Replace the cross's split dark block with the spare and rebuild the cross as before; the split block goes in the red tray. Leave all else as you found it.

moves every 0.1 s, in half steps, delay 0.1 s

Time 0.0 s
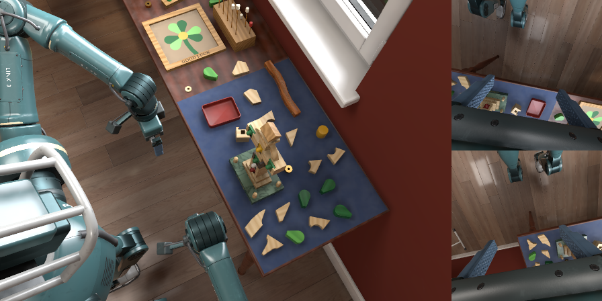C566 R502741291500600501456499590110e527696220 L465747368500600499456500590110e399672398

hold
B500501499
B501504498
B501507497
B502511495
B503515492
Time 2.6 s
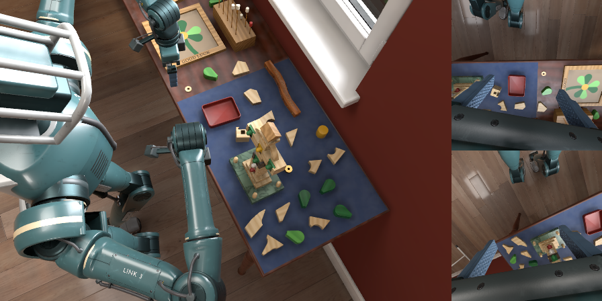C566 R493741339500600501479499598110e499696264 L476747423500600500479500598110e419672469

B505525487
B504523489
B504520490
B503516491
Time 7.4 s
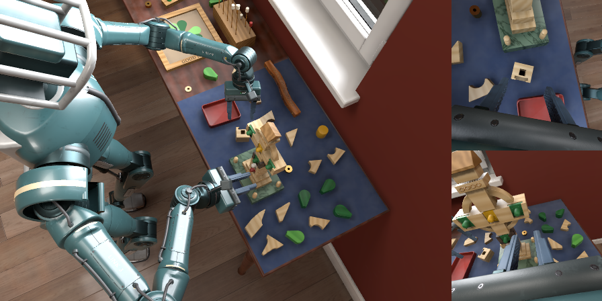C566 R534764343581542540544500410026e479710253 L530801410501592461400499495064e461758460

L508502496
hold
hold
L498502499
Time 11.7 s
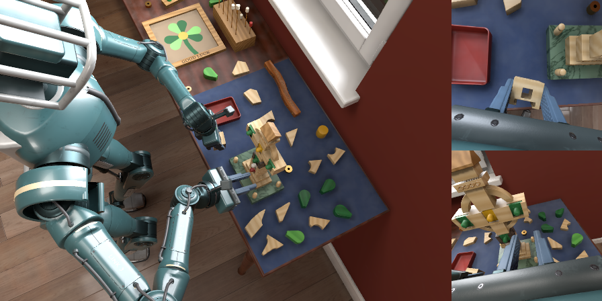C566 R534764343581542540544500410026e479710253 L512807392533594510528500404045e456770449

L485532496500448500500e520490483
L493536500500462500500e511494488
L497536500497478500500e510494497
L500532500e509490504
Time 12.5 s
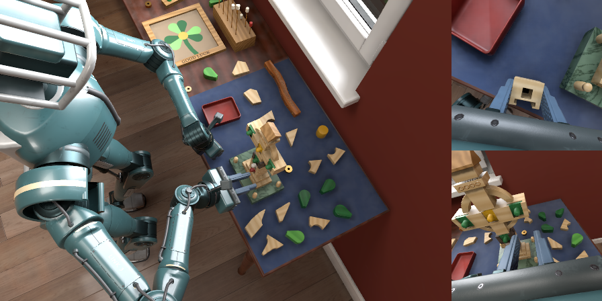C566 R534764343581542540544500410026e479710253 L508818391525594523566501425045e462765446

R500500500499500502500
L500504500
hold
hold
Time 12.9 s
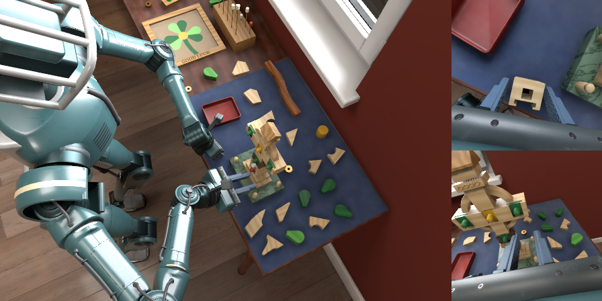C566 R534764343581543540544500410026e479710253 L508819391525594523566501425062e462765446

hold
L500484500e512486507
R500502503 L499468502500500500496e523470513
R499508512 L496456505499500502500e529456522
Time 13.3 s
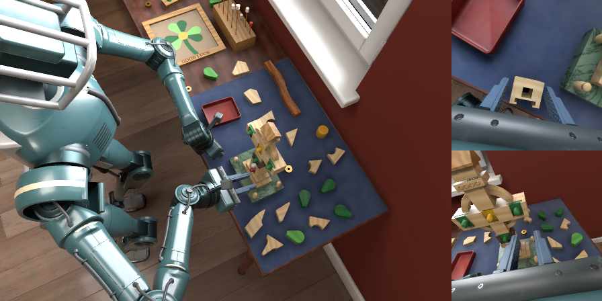C566 R534764343581543540544500410026e479710253 L508817391526594523566500425062e463764446

R496516522 L495452514496500502500e526448532
R493526540 L485466536491502506500e507452558
R492536554 L473484559484506511500
R490540563 L462490577476518515500
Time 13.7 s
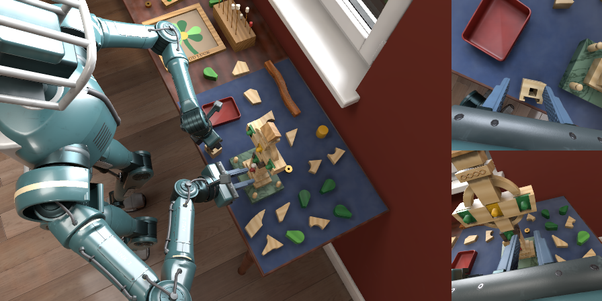C566 R533769350581543540544500410026e484712258 L506808396523596517565498424058e468754454

R489538557 L455488576472532517500
R490530543500498500500 L455484556469548514500e418472596
R495518526 L458484529467562510500
R499508512 L466486502466570505500
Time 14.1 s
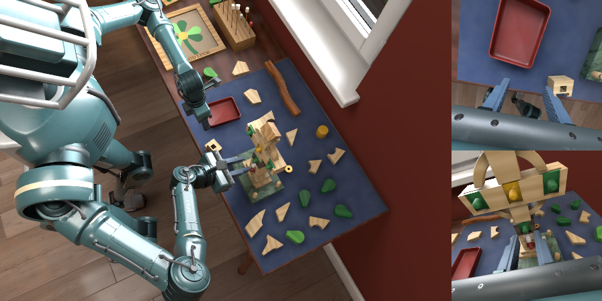C566 R531776361581543540545500411026e493719271 L497805410514599491541486410058e452748477

L473484482464572498500
L481482468459570491500
L489478459456568485500
L498472453453564477500
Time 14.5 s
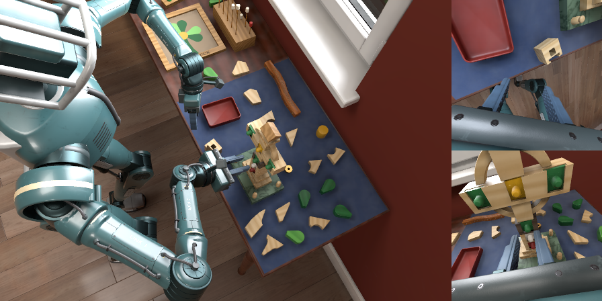C566 R531777362581543541545500411026e493720272 L492801406504591458491458410058e443744486

R500500500 L503468450449558471500
L514462448448550463500
L524456448445544456500
L536450452443534449500
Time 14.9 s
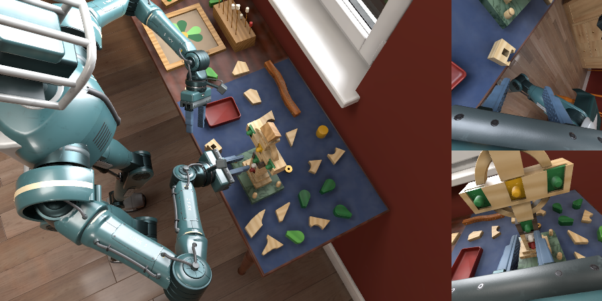C566 R531777362581543541545500411026e493720272 L494794395499567426446438444058e439747486

L547448458444522445500
L559446465446512439500
L570446470450502434500
L583450480454488432500
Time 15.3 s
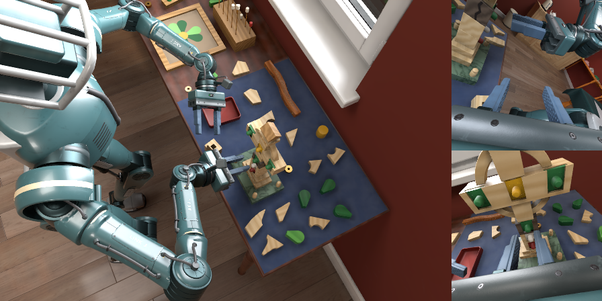C566 R531777362581543541545500411026e493720272 L505782387508530405415452477058e438758480

L593456490460476434500
L600468500466466439500
L598478506475462446500
L575488507486468462500
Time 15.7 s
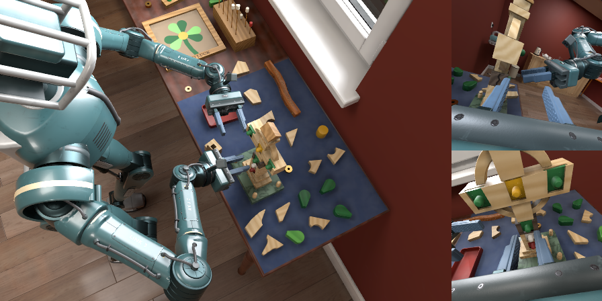C566 R531777362581543541545500411026e493720272 L526774385533493406406487468058e437773464

L548494506493478477500
L523498503497488488500
L506500499
hold
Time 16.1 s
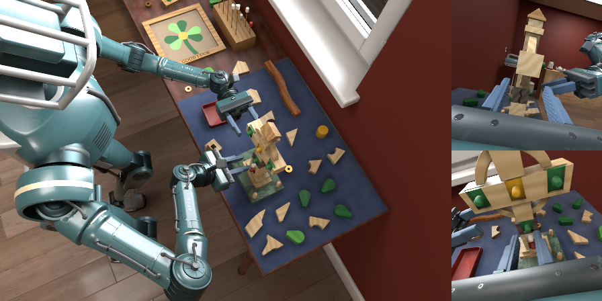C566 R531777362581543541545500411026e493720272 L535774386544482412410500455058e439779453

hold
R509508504501500498500 L508502489499500502500
R520516507501502498500 L517504475
R524520511501502498500 L527500455499498502500
R526520512 L533496443
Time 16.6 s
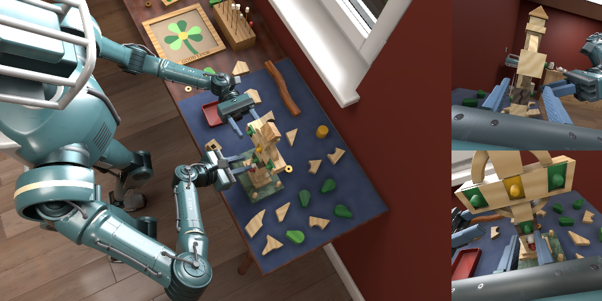C566 R533778363581542540544500410026e494721273 L536774384544482412411499455058e440779450

R524516511 L536490437
R518512509 L534488438
R509506504 L526490452
L516494469
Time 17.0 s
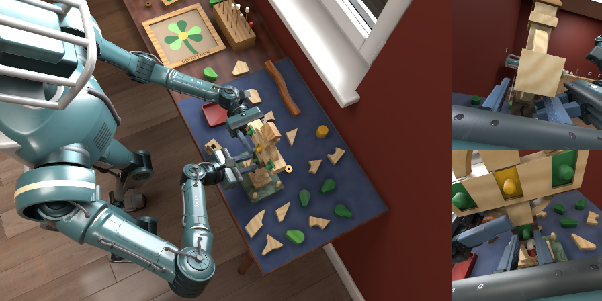C566 R539782365582541540544500410026e495724277 L544772370545482413411498455058e449778441

L508496486
hold
hold
R500500500500500500474 L498500499499500502464
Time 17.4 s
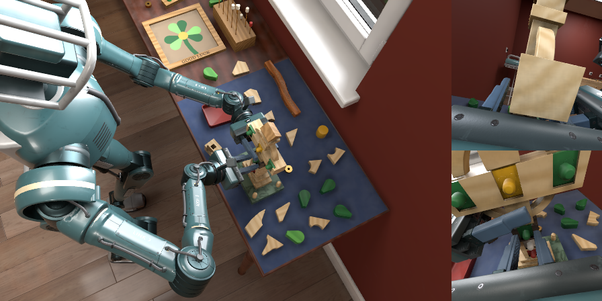C566 R539782365582541540544500410026e495724277 L546772366545482413411498455058e451777438

hold
L500500500500500500500
hold
hold
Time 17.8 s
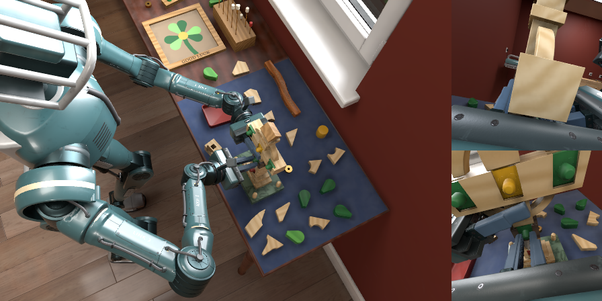C566 R539782365582541540544500410011e495724277 L546772366545482413411498455033e451777438

hold
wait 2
R502502501 L500496500
R502504501 L500490500
R500508500 L500482500
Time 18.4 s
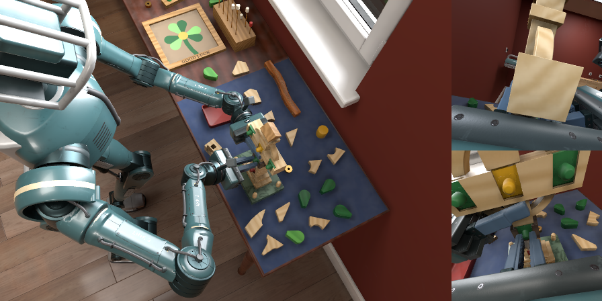C566 R539782365582541540544500410011e495724277 L546771366545482413411498454031e451777438

R500510500 L500476500
L500478500
L500490500
L500492500
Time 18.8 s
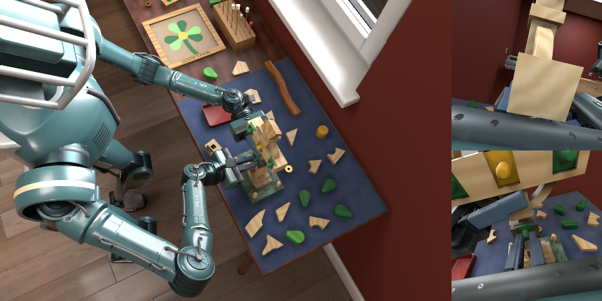C566 R539782365582540540544500410011e495724277 L546768366545482413411498454031e451776440

hold
hold
L500488500
L500474500
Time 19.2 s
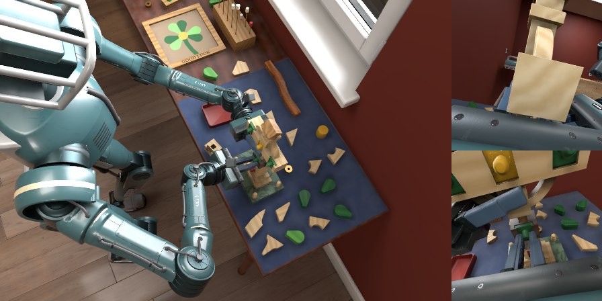C566 R539782365582540540544500410011e495724277 L546767366545482413411498454031e451776440

L500456500
R500508500 L500450500
R500496500e503486502 L500456500
R500482500 L498468499
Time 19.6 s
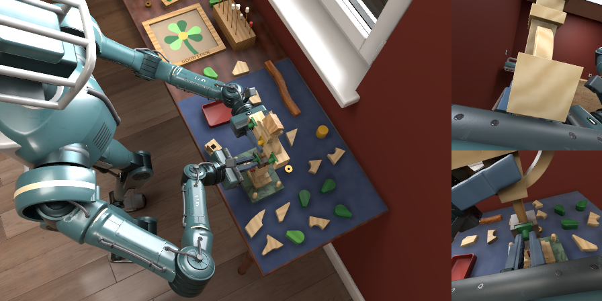C566 R539782365582540540544500410011e495724277 L546759366545482413411498454031e453774444

R500464500 L498484499
R500456497 L500494500
R500460497
R498470499
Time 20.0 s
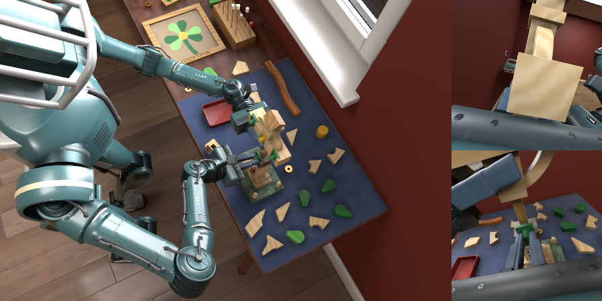C566 R539776365582542540544500410011e495719276 L546754366545482413411498454031e454773445

R500482500
hold
hold
hold
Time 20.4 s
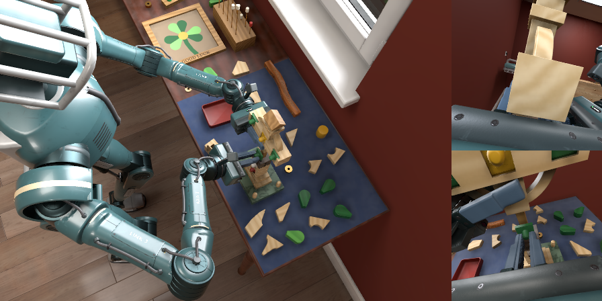C566 R539772365582542540544500410011e495716275 L546754366545482413411498454031e454773445

R486498495 L498490499
R472498491 L498476499
R454512495500496500500 L497460500
R438530503500492500500 L497450500
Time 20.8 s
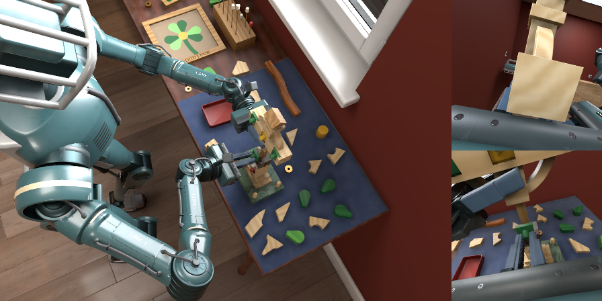C566 R536771364582541540544500410011e494717274 L546752366545482413411498454031e455772446

R428548513500488500500e502538511 L498446499
R425562523500486500500e506546525 L498450499
R427566527500486500500 L496460499
R425568529499486502500 L496472499
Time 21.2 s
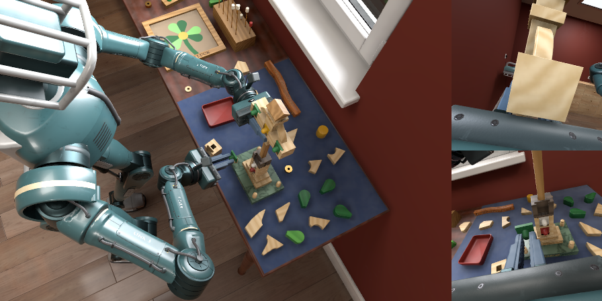C566 R519783368577542548553500415011e495725276 L546740366545482413411498454031e458767450

R425568529499486502500e491572526 L497484500
R427570527499486502500e480580520
R431564525499488502500
R437556523500488500500e477562517
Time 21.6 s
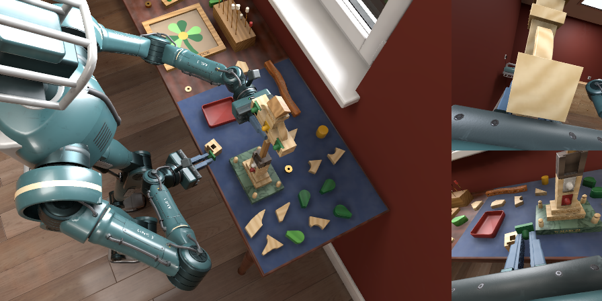C566 R503799374572543555561500421011e493740282 L546737366545482413411498454031e460765452

R455540516500490500500e475550503
R473526509e481534498
R486512505
R496504502
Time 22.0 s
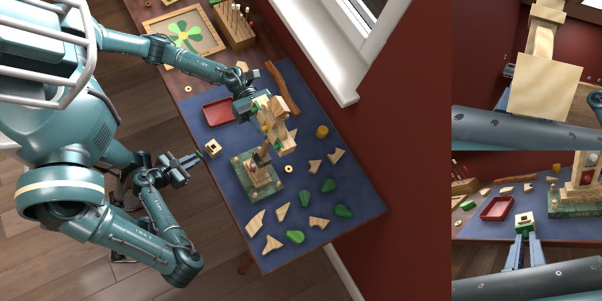C566 R495806377569543559565500424011e488751284 L546737366545482413411498454031e460765452

hold
hold
R512496511 L500498500
R525494524 L501498498
R535494534
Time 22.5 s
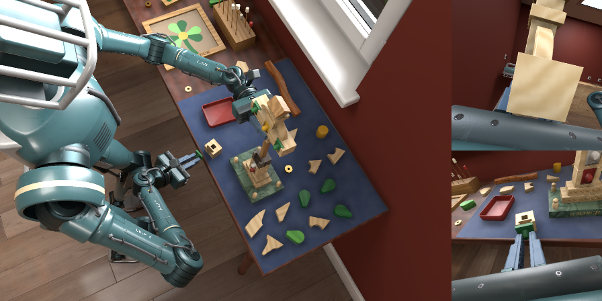C566 R495806378569543559565500424011e488752285 L546737366545482413411498454031e460765452

R538496536501502498500
R528502526
R515508514
R505508504
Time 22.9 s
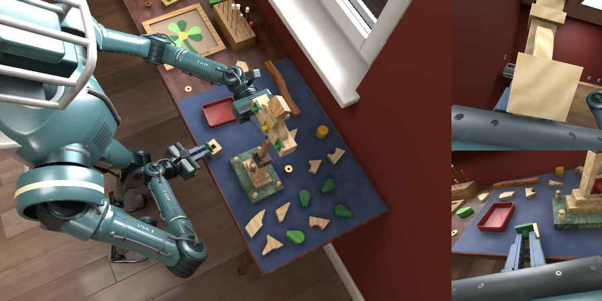C566 R503806385570542558564500423011e490751290 L546737366545482413411498454031e460765452

hold
hold
hold
R497502500
R497504500497500500500
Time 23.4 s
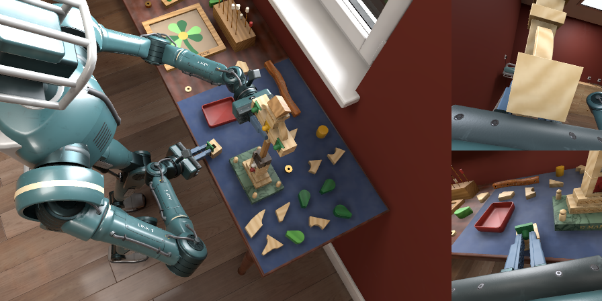C566 R503807385570542558564500423011e490751290 L546737366545482413411498454031e460765452

R498506499
R498508499
R498510499
R500508500
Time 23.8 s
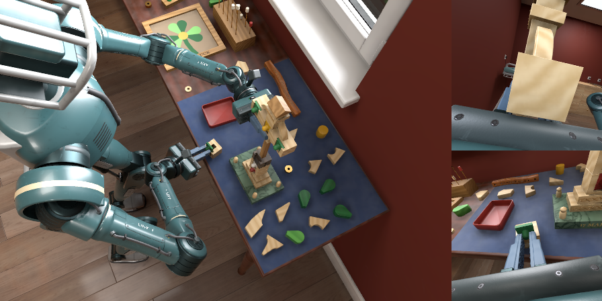C566 R503808385570543558564499423011e490752291 L546737366545482413411498454031e460765451

R500508500
hold
hold
R500504500
R500498500
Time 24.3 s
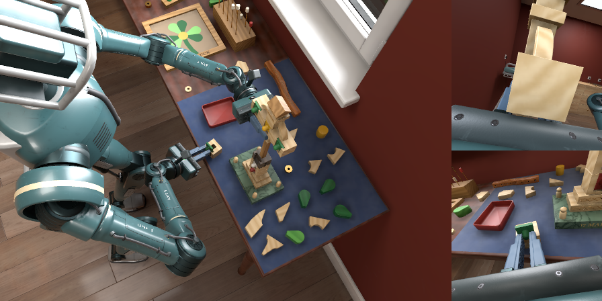C566 R503808385570542558564499423011e490752291 L546737366545482413411498454031e460765451

R502496501
R503494502
R502496501501500498500
hold
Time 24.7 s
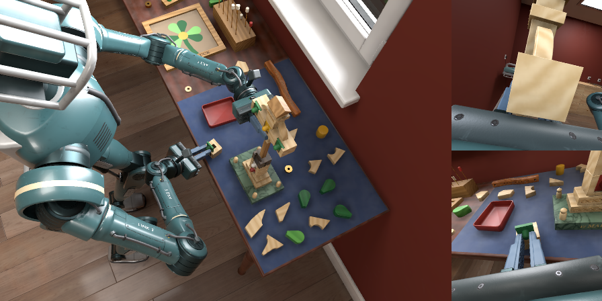C566 R503808386569543558564499423011e490752291 L546737366545482413411498454031e460765451

hold
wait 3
R498504499
R498508499
R500508500
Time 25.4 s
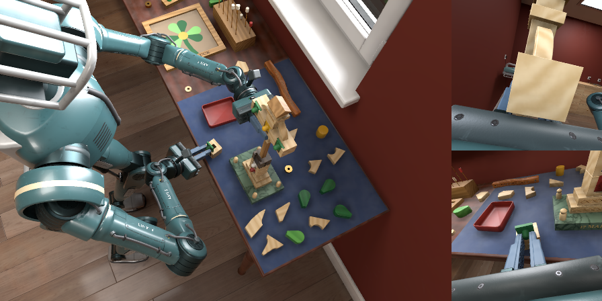C566 R503808386570542558564499423011e490752291 L546737366545482413411498454031e460765452

R500506500
R500504500
hold
hold
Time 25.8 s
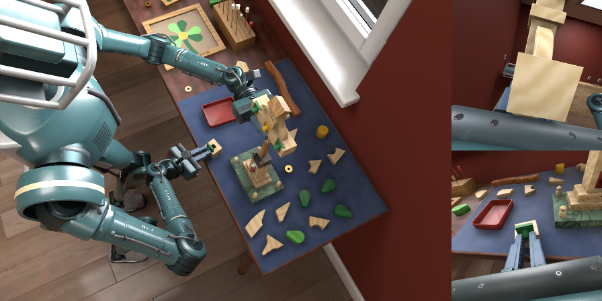C566 R503809385570542558564499423011e490753291 L546737366545482413411498454031e460765452

R500512500e501500506
R500526500
R500530500
R497526500
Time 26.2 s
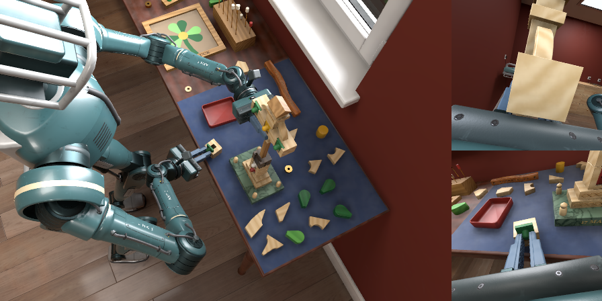C566 R504812385570542558564499423011e489753292 L546737366545482413411498454031e460765451

R497516500
R500506500500500500515
hold
hold
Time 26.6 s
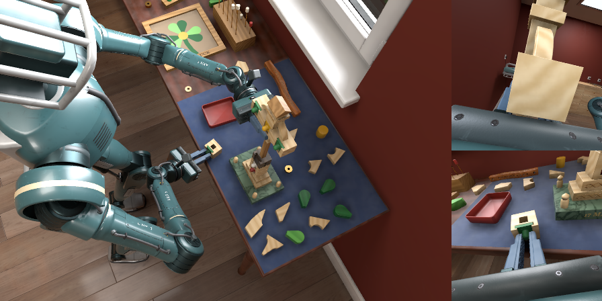C566 R503816386570542558564499423013e488756293 L546737366545482413411498454031e460765451

hold
hold
hold
R492492491 L500488500
R482482484500500500538 L500478500
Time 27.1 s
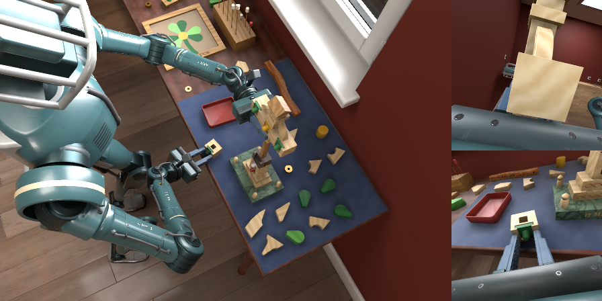C566 R503816386570542558564499423026e488756293 L546737366545482413411498454031e460765451

R483468480499502502500 L500470500
R491452478498504503500 L500466500
R512436474495508506500 L499462502
R533426470494510508500e523440470 L496466505
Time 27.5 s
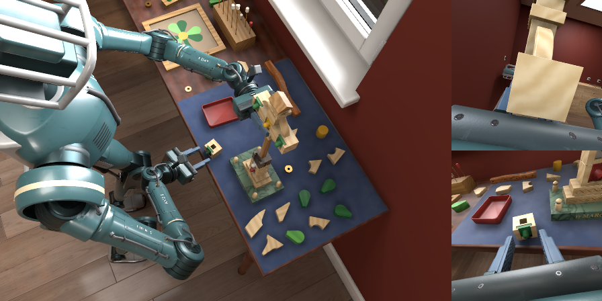C566 R500811382570543557564499423043e489753288 L546732366545482413411498454031e462761453

R550422467494510508500e524428468 L492476517
R558426466494512508500 L484488531
R564428466494512508500 L474496548
R567430465494512508500 L466500562
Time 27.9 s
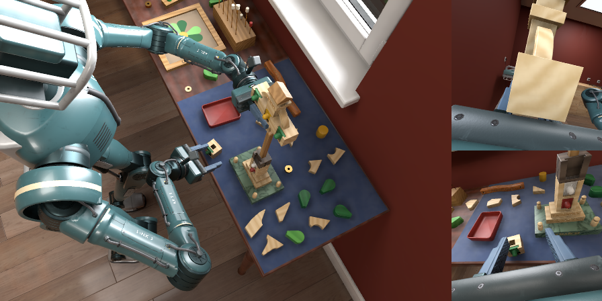C566 R510793374571551549557499418064e493738280 L545726369545482413411498454031e462759458

R567432465494512508500 L464502571
R567432468494510511500 L460504575
R565442474496510509500 L459502577
R563452483497510508500 L460502575
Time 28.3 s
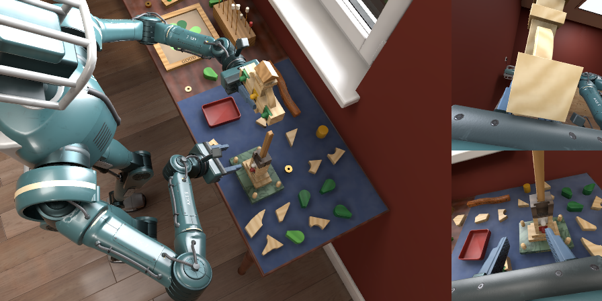C566 R524777366571558541550499413064e493722273 L537727384545482413411498454031e451760469

R552472491497508508500 L466502567
R534488498 L473502552
R517496500499502502500 L479502537
L487500523
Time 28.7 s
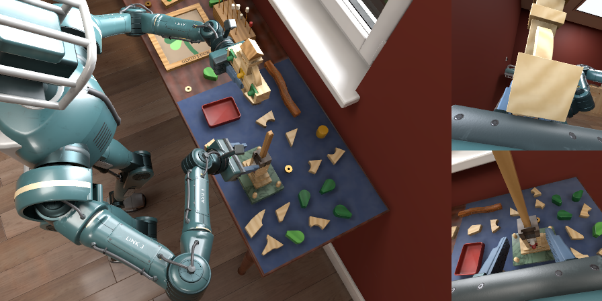C566 R535770364570562536545500411064e494715272 L529727399545482413411498454031e440761476

L496498512
R500500500
L500500500
hold
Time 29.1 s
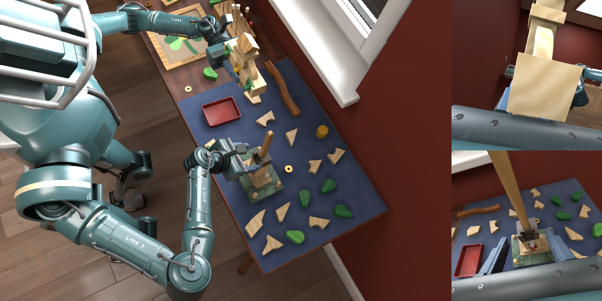C566 R536770364570562535545500411064e494715272 L528727402545482413411498454031e438761478

hold
R509510504
R523520510
R537532518500500497500
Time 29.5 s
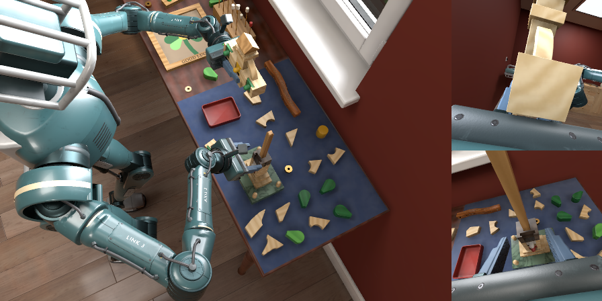C566 R538772364570562535545500410064e494715273 L528727402545482413411498454031e438761478

R543536523
R537534521501500498500
R525522514
R512510507
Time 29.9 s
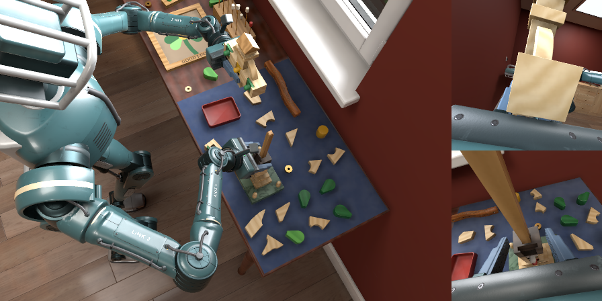C566 R545778368571561535545500410064e497719279 L528727402545482413411498454031e438761478

hold
hold
R498500499500500500471
hold
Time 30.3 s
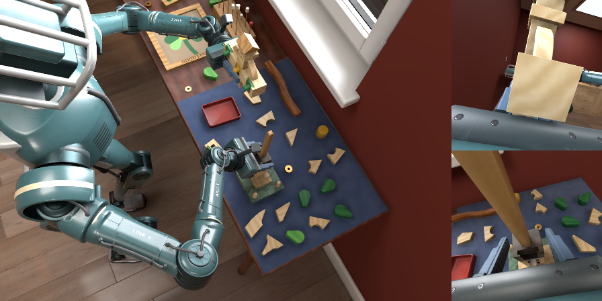C566 R547779369571561535545500410063e497720280 L528727402545482413411498454031e438761478

R500500500
hold
hold
hold
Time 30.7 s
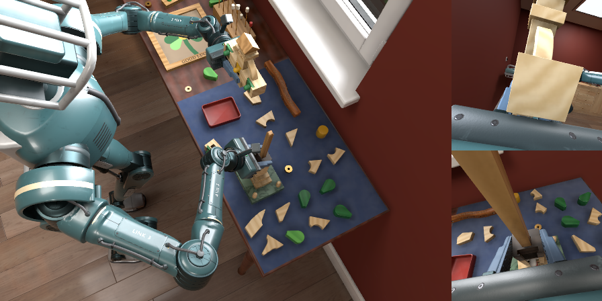C566 R547779369571561535544500410045e497720280 L528727402545482413411498454031e438761478

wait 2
R500484500e502484501
R500464500
R500436500
R500414500
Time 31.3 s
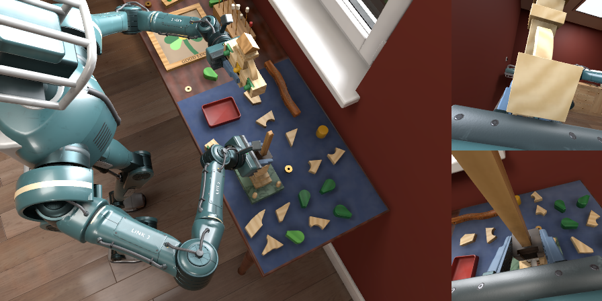C566 R547774369571561535544500410045e497717280 L528727402545482413411498454031e438761478

R501400498
R502394501
R502392501
R503392500
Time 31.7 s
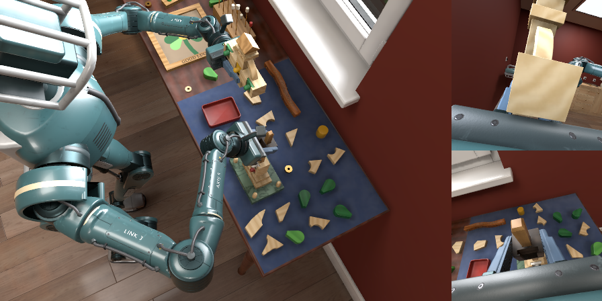C566 R547752369571561535545500411045e496705277 L528727402545482413411498454031e438761478

R502394501
R502398501
R499420502
R494444505e492468504
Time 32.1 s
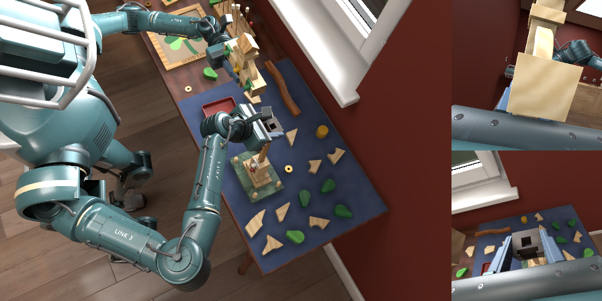C566 R547729369571561535545500411045e493693276 L528727402545482413411498454031e438761477

R476480515500498500500e497480508
R456512525500494500500
R446548535500490500500
R444572541500488500500
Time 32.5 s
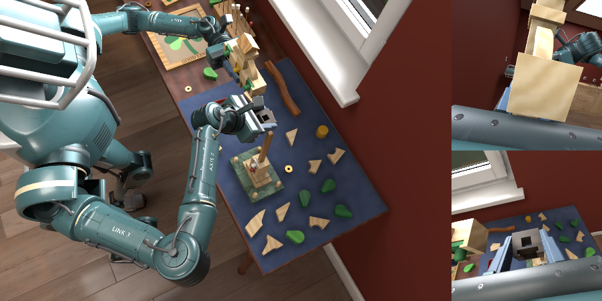C566 R540727373570561537547500412045e492689278 L528727402545482413411498454031e438761478

R446584545500488500500
R445590546500488500500
R445590546500488500500
R445592546500488500500
